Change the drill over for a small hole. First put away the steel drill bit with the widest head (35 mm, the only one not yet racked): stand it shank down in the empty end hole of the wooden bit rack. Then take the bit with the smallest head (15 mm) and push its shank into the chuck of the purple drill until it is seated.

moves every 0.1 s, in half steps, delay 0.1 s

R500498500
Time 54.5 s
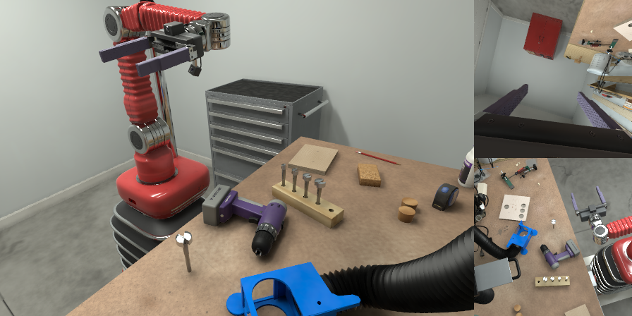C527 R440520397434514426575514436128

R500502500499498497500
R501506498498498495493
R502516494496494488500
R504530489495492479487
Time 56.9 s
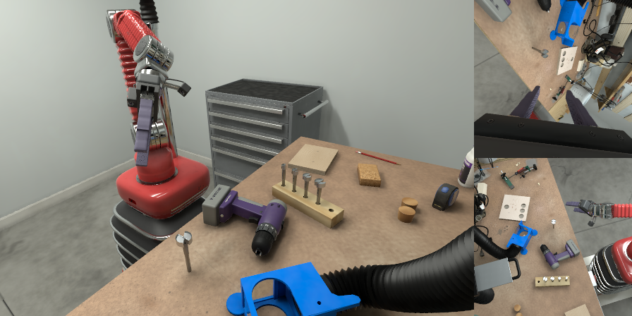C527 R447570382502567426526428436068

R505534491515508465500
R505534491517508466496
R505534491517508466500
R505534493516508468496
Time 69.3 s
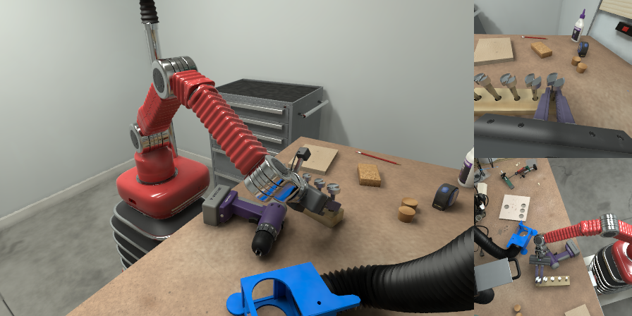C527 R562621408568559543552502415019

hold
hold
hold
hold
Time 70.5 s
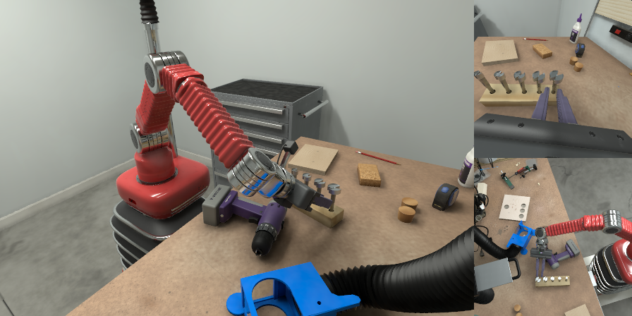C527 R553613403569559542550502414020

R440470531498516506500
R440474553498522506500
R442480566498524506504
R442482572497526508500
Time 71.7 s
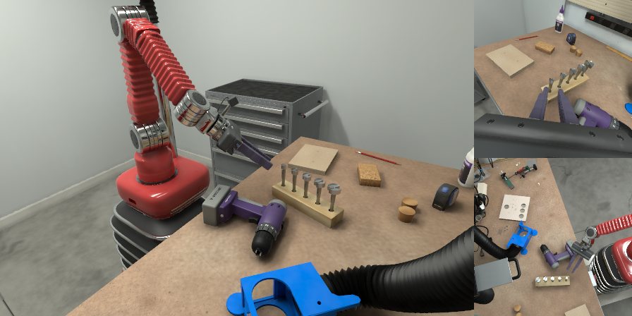C527 R520603439575566503504500400025

R506506507
R506504502
R502500501500500500500
hold
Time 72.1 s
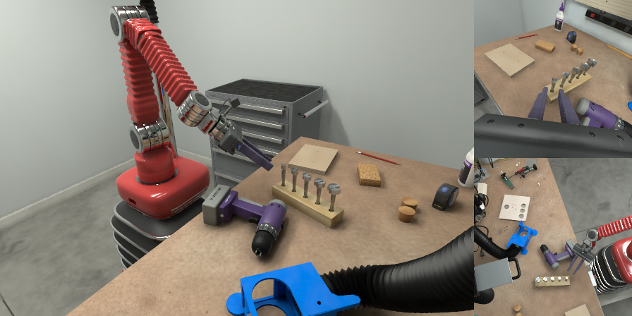C527 R521605440574567501502500400028

hold
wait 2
R508506501
R519516501
R532530501
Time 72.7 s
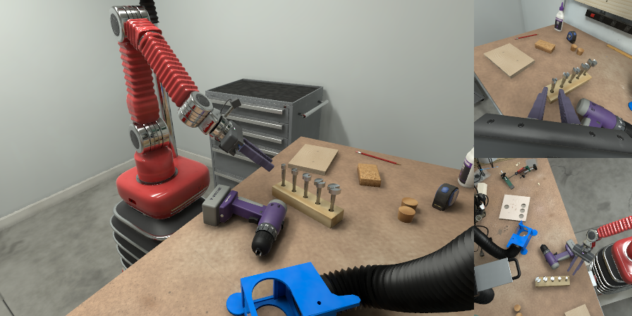C527 R523607440574567502502500400028

R540540500
R542538503
R536532500
R527522501
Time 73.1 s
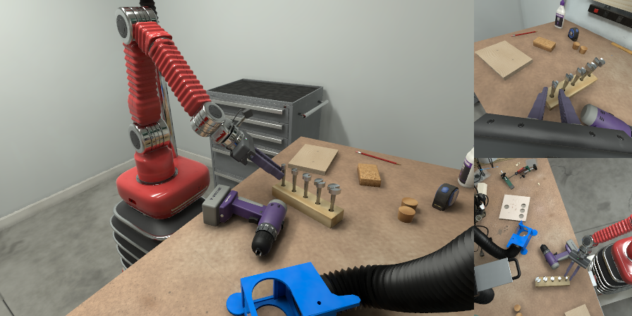C527 R531614440574567502502500400028

R517514500
R510506502
hold
hold
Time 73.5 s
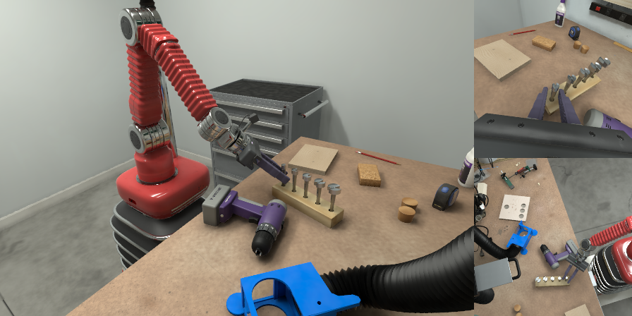C527 R534617440574567502502500400028

hold
R500498500502500501472
hold
hold
hold
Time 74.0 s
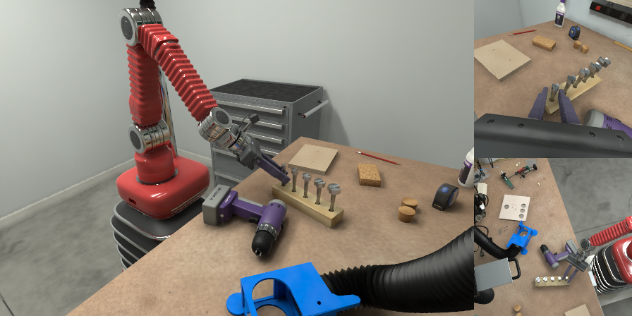C527 R534617440574567502502501400028

hold
hold
hold
hold
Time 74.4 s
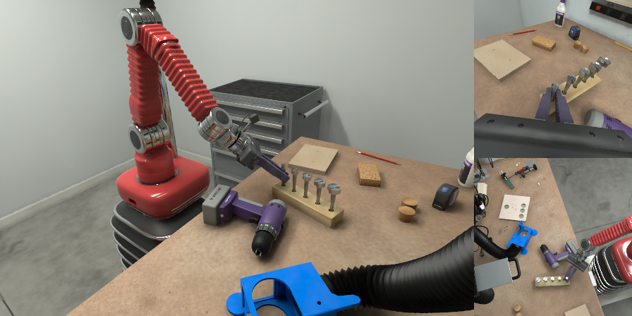C527 R534617440574567502502501400012

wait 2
R500490500
R498482499
R497464501
R500448500
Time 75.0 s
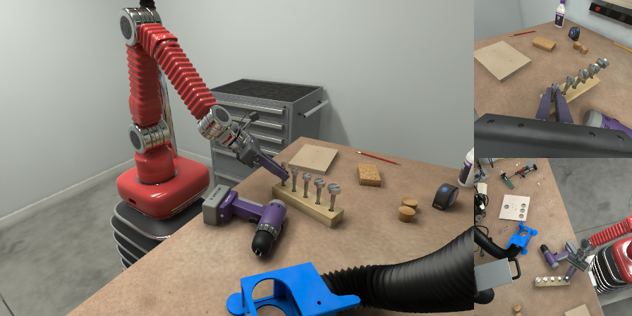C527 R534615440574567502502501400011

R499436497502502501500
R497436490504504500500
R492450480513508500500
R488468468521512501500
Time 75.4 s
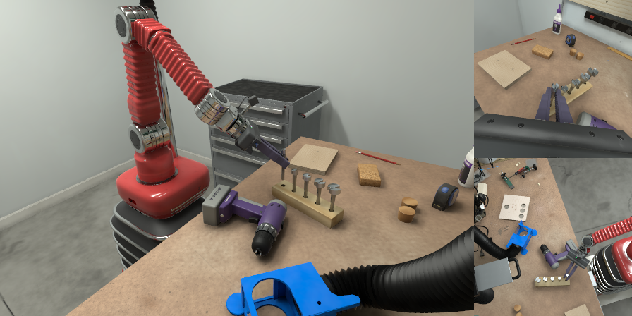C527 R534603439574567502500503400011

R486484457526514503500
R484496451529516502500
R483502449531518503500
R481502446533518504500
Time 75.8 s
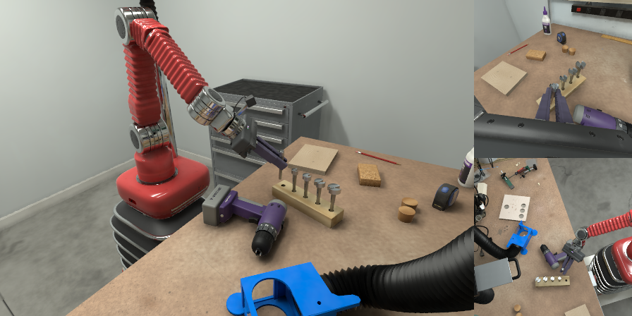C527 R530600430573567507489523403011

R481502446532518505500
R483502447532518505500
R483502447532520505500
R481502446532520505500
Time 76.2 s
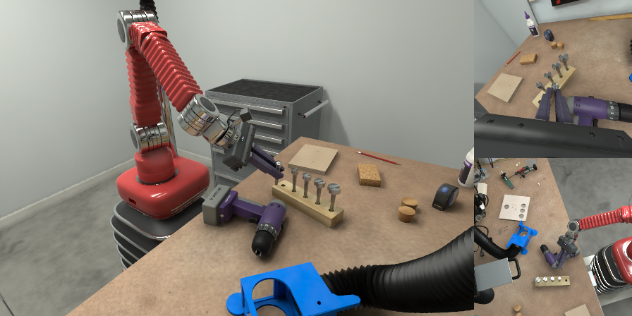C527 R526601418572567514475545414011

R481504446530518505500
R481506446530518505500
R483506447531518507500
R483504447531518507500
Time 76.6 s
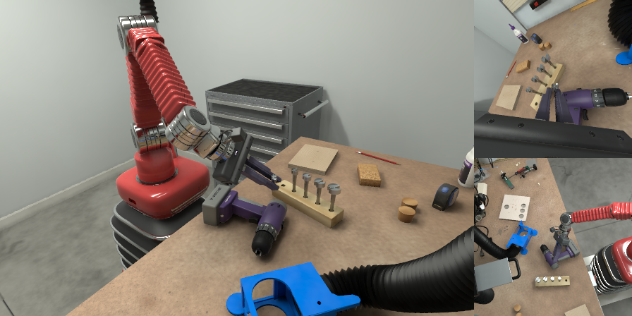C527 R522603407572566520462562432011

R481506446531518507500
R481508446531518507500
R483508447531518507500
R481508446531516507500
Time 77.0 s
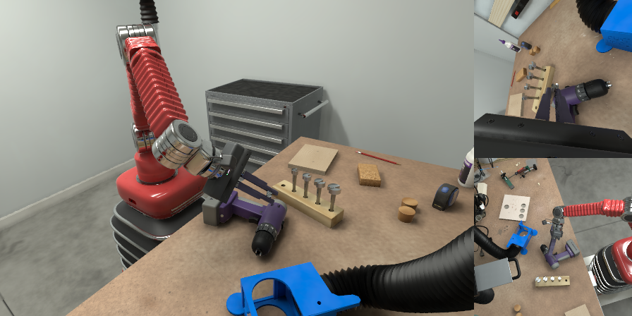C527 R518605394572565527449574457011

R481510448531516509500
R483512447531518509500
R483512447529518508500
R481512446529516508500
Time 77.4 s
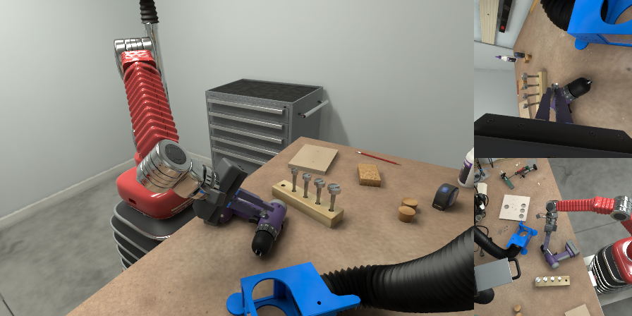C527 R514607384571563532441578479011

R481512446530516511500
R481514446530516511500
R483514447530516511500
R481514446530516511500
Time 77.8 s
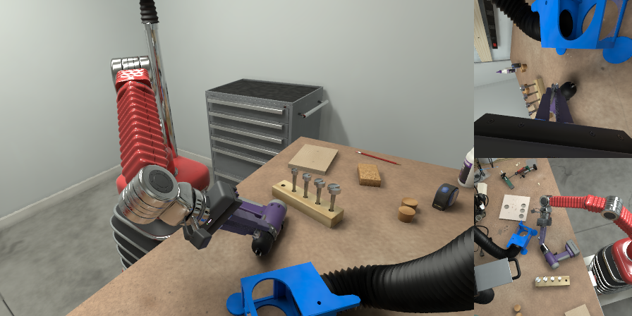C527 R510610372570561538434575503011

R483512449530516511500
R485512454526514510500
R489508466519510507500
R492504480511506504500
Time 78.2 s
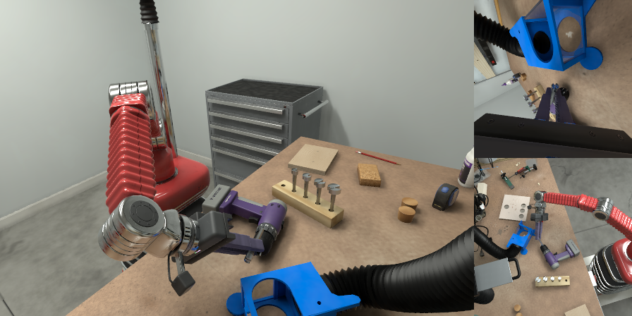C527 R506614361569558543429565526011

R496500492
R499500497
R500496500500500500500
hold
hold
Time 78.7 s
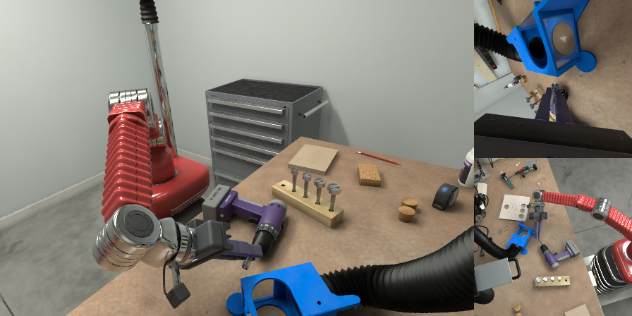C527 R506614360569557544429564529011

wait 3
R498498499
hold
hold
R497502497
R495510492
